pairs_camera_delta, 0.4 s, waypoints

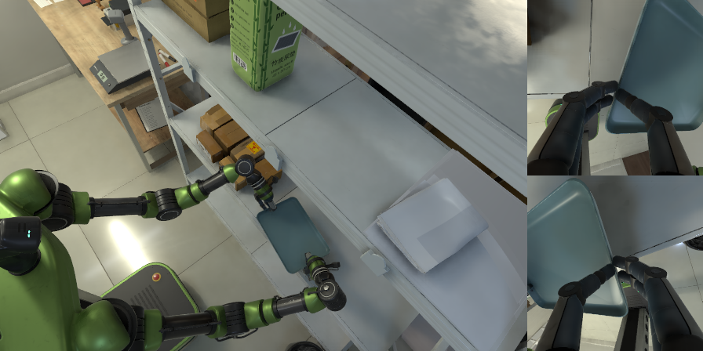R 173 346 1188, -10 18 98, 25 96 -15, 0, tips 0 -7 144, 12 4 146, -12 9 144. L 22 137 1296, 20 63 75, 66 48 -58, 0, tips 0 8 144, 12 -4 146, -12 -8 145. Camera 1288, 7 -49 -87

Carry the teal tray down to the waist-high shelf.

R: position x=+61 y=+3 z=+66 rotation rx=-0.6 ry=+0.4 rz=-1.4 grip=+1 thumb thumb_x=+0 thumb_y=+28 thumb_z=-18 index index_x=+0 index_y=-22 index_z=-11 middle middle_x=+0 middle_y=-22 middle_z=-11 | L: position x=+46 y=+11 z=+60 rotation rx=+0.4 ry=-0.2 rz=-1.4 grip=+1 thumb thumb_x=+0 thumb_y=-26 thumb_z=-17 index index_x=+0 index_y=+17 index_z=-9 middle middle_x=+0 middle_y=+27 middle_z=-15
